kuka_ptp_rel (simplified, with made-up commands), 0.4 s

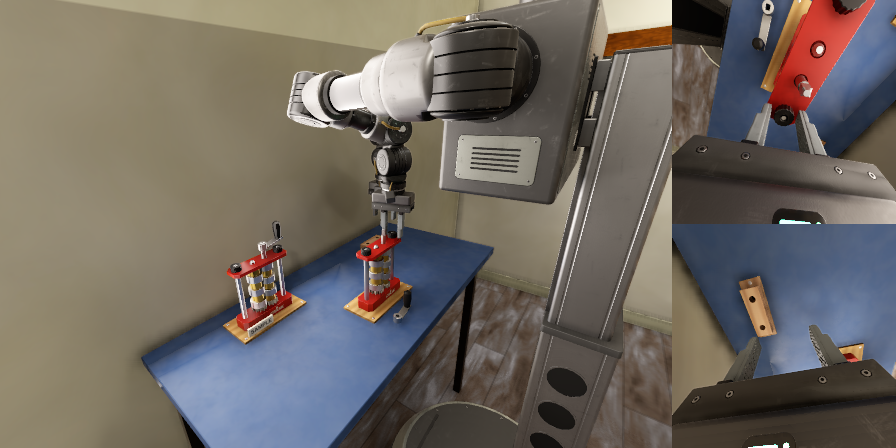R joints 91 27 -122 102 -58 -5 73, 491 -221 161, 0 1 -100, -100 1 0, 68. L joints 89 -9 -111 111 -70 -9 130, 341 -24 193, 0 0 -100, 98 21 0, 35. Torso joints 854. Base. Camera -82 706 553, 61 -70 -37, -76 -64 -5

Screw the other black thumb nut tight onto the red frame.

L: PTP_REL {A1 -0.05, A2 -0.01, A3 0.02, A4 -0.12, A5 -0.02, A6 0.03, A7 0.17}
L: GRIP(15.0)
